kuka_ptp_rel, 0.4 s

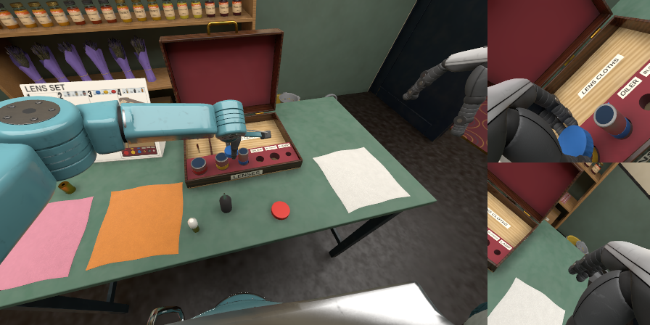R joints 12 81 29 123 -98 94 -152, 381 -420 371, 0 0 -100, 100 0 0, 96, tips 15 -12 123, 21 106 124, 4 106 125. L joints 91 4 -103 80 -129 73 -91, 546 -34 147, -1 1 -100, -100 -4 1, 36, tips 15 -22 124, 21 -72 125, 4 -73 125. Torso joints 372. Base. Head -8 50. Camera 123 -11 584, 64 -9 -77, -14 -99 0

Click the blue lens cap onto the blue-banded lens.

R: PTP_REL {A1 -0.06, A2 -0.03, A3 -0.06, A4 0.09, A5 -0.08, A6 -0.05, A7 0.07}
L: PTP_REL {A1 -5.21, A2 -6.64, A3 5.58, A4 -15.88, A5 -0.67, A6 -7.68, A7 -17.51}
L: GRIP(20.9)
